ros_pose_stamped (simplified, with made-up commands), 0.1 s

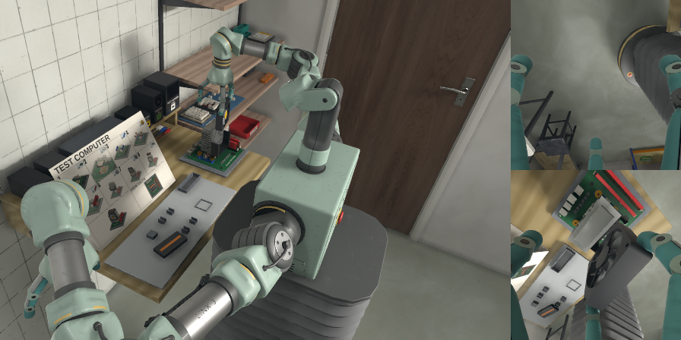R 487 -478 267, 2 0 -100, -98 -18 -2, 112, tips 0 -71 146, 54 26 148, -54 26 148. L 329 427 308, 0 0 -100, 30 -95 0, 142, tips 0 82 147, 71 -41 147, -71 -41 147. Base. Camera -89 765 1011, 24 -76 -60, -92 -38 12
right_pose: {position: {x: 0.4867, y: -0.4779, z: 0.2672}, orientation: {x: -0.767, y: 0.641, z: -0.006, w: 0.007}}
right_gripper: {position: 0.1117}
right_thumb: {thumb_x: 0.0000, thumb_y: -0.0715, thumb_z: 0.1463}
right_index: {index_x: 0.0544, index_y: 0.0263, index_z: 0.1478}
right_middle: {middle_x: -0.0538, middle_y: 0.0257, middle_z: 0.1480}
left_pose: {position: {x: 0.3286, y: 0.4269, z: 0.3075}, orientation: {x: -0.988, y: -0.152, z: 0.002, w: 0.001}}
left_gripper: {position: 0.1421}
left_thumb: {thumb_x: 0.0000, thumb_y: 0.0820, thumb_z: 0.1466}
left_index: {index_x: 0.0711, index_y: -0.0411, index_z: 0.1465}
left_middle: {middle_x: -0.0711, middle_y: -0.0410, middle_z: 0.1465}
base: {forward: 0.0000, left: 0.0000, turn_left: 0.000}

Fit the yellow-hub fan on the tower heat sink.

right_pose: {position: {x: 0.4874, y: -0.4892, z: 0.2508}, orientation: {x: -0.705, y: 0.709, z: -0.006, w: 0.007}}
right_gripper: {position: 0.0969}
right_thumb: {thumb_x: 0.0000, thumb_y: -0.0717, thumb_z: 0.1467}
right_index: {index_x: 0.0343, index_y: 0.0225, index_z: 0.1478}
right_middle: {middle_x: -0.0338, middle_y: 0.0226, middle_z: 0.1479}
left_pose: {position: {x: 0.3287, y: 0.4270, z: 0.3075}, orientation: {x: -0.988, y: -0.152, z: 0.002, w: 0.000}}
base: {forward: 0.0000, left: -0.0001, turn_left: 0.000}
